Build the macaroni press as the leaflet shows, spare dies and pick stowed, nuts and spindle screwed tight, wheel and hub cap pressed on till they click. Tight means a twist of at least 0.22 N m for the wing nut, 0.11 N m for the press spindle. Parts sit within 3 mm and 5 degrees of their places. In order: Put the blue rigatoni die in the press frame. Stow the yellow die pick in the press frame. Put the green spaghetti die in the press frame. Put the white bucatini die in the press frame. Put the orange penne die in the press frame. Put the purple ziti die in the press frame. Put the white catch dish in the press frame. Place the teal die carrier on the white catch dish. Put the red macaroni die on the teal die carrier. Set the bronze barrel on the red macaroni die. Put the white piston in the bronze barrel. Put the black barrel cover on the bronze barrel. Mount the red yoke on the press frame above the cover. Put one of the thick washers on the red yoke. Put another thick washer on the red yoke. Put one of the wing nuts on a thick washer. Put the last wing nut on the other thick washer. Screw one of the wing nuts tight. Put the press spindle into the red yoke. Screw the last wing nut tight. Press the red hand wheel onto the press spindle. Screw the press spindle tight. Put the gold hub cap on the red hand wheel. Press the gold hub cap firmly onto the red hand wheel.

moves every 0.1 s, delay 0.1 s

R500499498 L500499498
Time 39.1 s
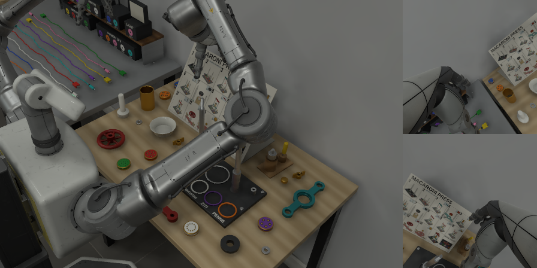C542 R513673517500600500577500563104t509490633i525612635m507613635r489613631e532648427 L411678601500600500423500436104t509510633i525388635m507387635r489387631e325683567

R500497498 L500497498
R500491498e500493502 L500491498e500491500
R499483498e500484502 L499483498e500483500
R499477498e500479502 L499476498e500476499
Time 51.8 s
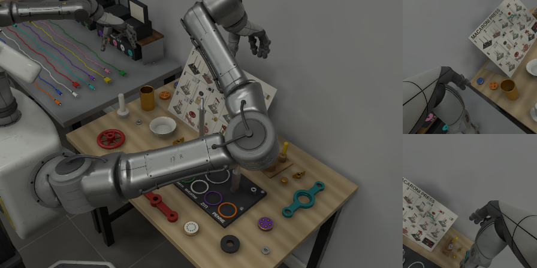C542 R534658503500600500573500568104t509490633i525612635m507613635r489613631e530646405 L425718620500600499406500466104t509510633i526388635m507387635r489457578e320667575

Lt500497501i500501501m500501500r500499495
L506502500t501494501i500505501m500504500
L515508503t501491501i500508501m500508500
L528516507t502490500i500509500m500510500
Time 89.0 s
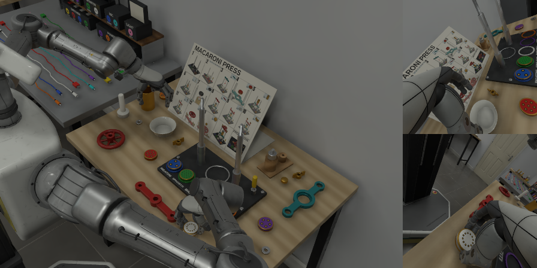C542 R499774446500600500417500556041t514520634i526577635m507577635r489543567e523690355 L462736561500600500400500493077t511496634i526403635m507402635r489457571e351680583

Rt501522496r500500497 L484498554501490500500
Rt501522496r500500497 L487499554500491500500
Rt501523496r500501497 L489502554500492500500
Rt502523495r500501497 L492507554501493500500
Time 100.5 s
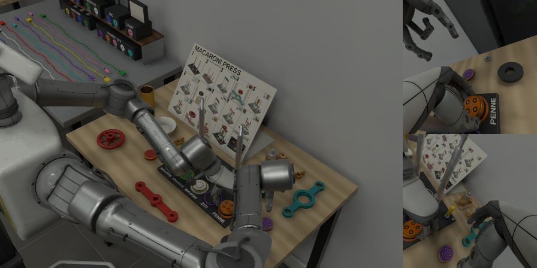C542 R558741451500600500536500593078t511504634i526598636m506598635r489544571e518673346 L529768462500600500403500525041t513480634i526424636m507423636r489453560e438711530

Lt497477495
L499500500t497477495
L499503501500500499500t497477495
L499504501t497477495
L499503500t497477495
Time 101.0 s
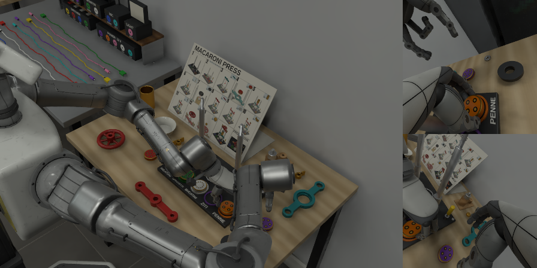C542 R558741451500600500536500593078t511504634i526598636m506598635r489544571e518673346 L529769463501600500403501525041t513480634i526424636m507423636r489453560e438713530

Lt497477495
Lt497477495
Lt497477495
Lt497477495
R499500500500501499500 Lt497481496i499509498m500508497
R500506502500502499500 Lt499493499i500503499m500503499
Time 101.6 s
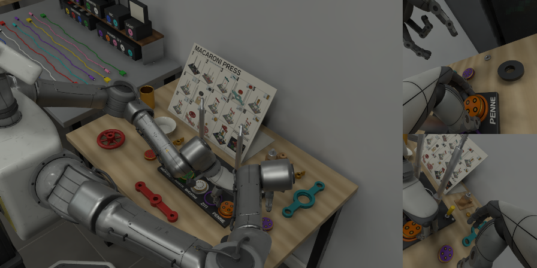C542 R558741451500600500536500593078t511504634i526598636m506598635r489544571e518673346 L529770462501600500403501525041t513481634i526424636m507423635r489453560e438713529

R500514505500504500500 Lt500501500i500499500m500499500
R501527504500506500500
R501539502500508500500 L499498500i500499500m500499500
R499542498500507500500 L499491500t500500499i500498500m500498500
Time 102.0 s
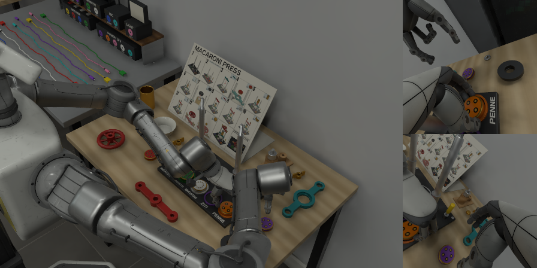C542 R559750452500600500543500590078t511504634i526598636m506598635r489544571e519682348 L529770462501600499403501525044t513483634i526423635m507423635r489453560e438713529

R496538496500506499500 L498482501t500502500i500497500m500497500
R495527496500504499500 L489477505500502500500t499505500i500492500m500492500r500501503
R496516498 L479476511500504500500t499507500i500489500m500490500r500502506
R497506500500501500500 L468478518500505500500t499505500m500492500r500503507e484486533
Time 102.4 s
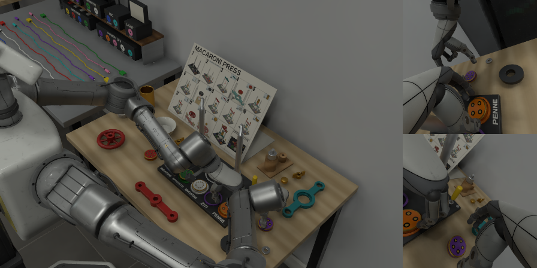C542 R558765451500600500550500587078t511504634i526598636m506598635r489544571e518691348 L526763464501600500404501527053t513486634i526417636m507416635r489454562e436709535

L459482526500505501500t500502500r500502506e476487540
R499499500 L455486531t500499500r500501505e470491541
L455488534e466495539
L458491537500497501500e464496536
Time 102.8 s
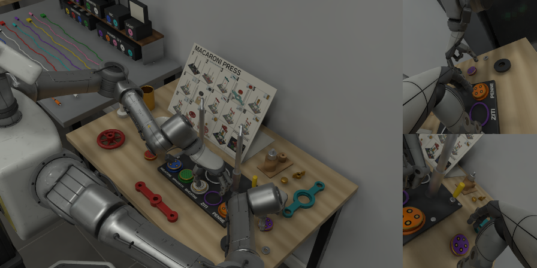C542 R558766451500600500550500586078t511504634i526598636m506598635r489544571e518692348 L509755475502600499405502532062t512489634i526411635m507411635r489457570e424705553

L460493540500494501500e461497534
L462494543500490501500e461497530
L465496545500488501500
L469497547500486501500
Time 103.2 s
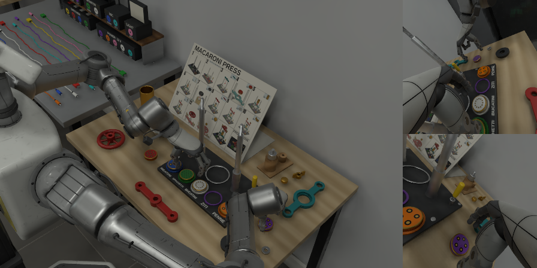C542 R558766451500600500550500586078t511504634i526598636m506598635r489544571e518692347 L493752493502600499402502521061t512488634i526411635m507411635r489457571e406705567

L471498549501484501500
L474499551501482501500
L477500552500481501500e463496515
L479502553500480501500e464495513
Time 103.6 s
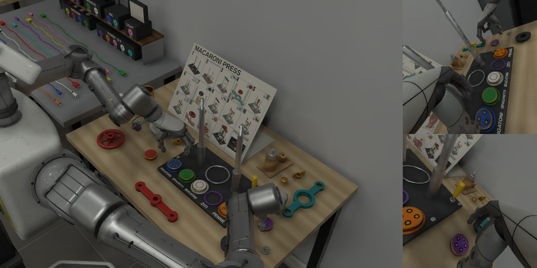C542 R558766451500600500550500586078t511504634i526598636m506598635r489544571e518692347 L482752514501600500400501497061t512488634i526411635m507411635r489457571e388705575

L482502553501480501500
L484502553501481501500
L485503554500481501500
L486505555500481500500
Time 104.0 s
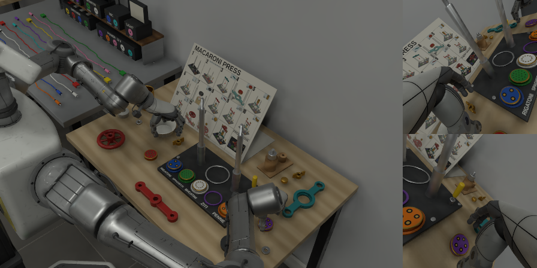C542 R558766451500600500550500586078t511504634i526598636m506598635r489544571e518692347 L475753537500600500405500469061t512488634i526411635m507411635r489457571e374703579

L487507553501482500500e478496504
L490510546501486500500
L492513536501490500500
L495514521501494500500
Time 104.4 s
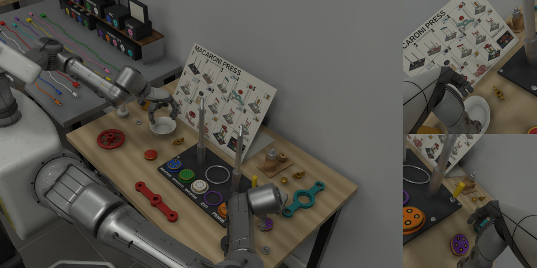C542 R558766451500600500550500586078t511504634i526598636m506598635r489544571e518692347 L471757558500600499415500447061t512488634i526411635m507411635r489457571e365703580

L498513508
L499509501
hold
hold
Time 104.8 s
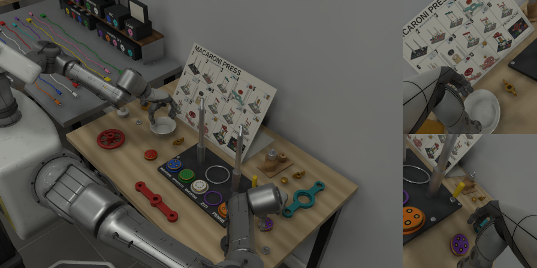C542 R558766451500600500550500586078t511504634i526598636m506598635r489544571e518692347 L470762562500600500417500444061t512488634i526411635m507411635r489457571e365705579

hold
hold
hold
L499499499
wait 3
Lt500501501i500497500m500499500
Lt498512501i500484497m500491499r500500505
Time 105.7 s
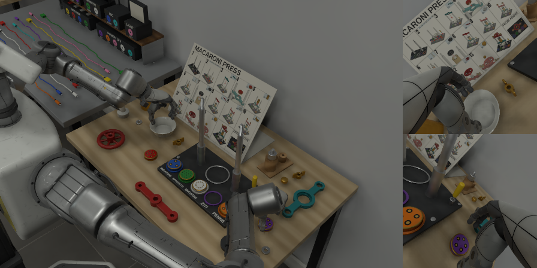C542 R558766451500600500550500586078t511504634i526598636m506598635r489544571e518692347 L470761562500600500417500444062t512488634i526410635m507410635r489457571e365706579

Lt495531496i500466489m500474494r498493525
Lt495541487i499461484m500459485r497457548
Lt496537481i498467482m499463482r497419538
Li499479486m499473483r501415512
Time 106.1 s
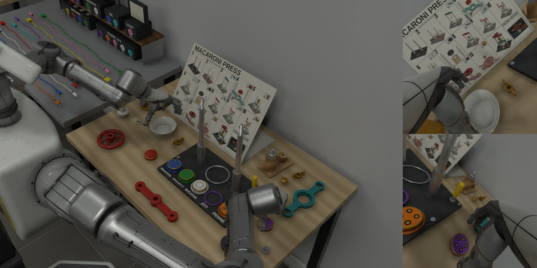C542 R558766451500600500550500586078t511504634i526598636m506598635r489544571e518692347 L470761562500600500417500444104t506530623i525368620m507371622r487417621e365706579

Lt499510491
Lr502479491
Lr501489493
R498501500t500502500i499498500m500497500 Lt500499501i500504504m500503504r500500502
